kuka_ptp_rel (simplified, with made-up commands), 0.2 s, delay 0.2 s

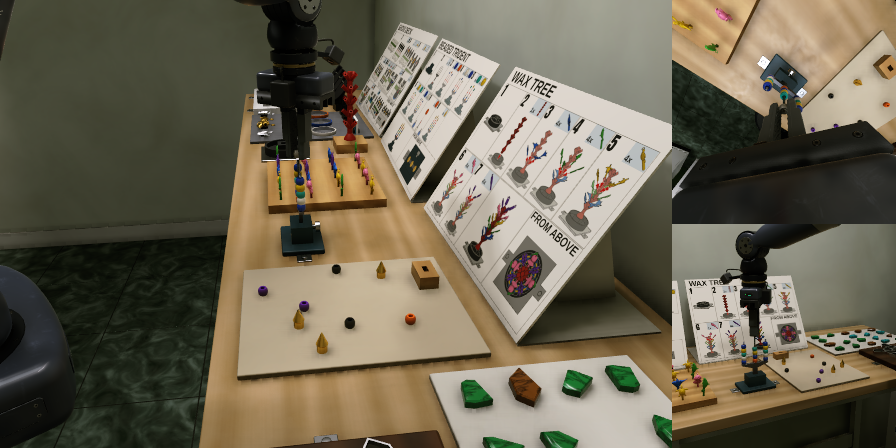R joints -7 40 71 0 69 -16, 572 65 164, 0 0 -100, 39 -92 0, 12. Torso joints 546. Base. Camera 102 -608 420, 57 70 -43, 77 -63 -1

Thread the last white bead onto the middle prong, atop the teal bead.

PTP_REL {A1 -0.09, A2 1.06, A3 0.94, A4 0.00, A5 -2.00, A6 0.09}
GRIP(0.0)
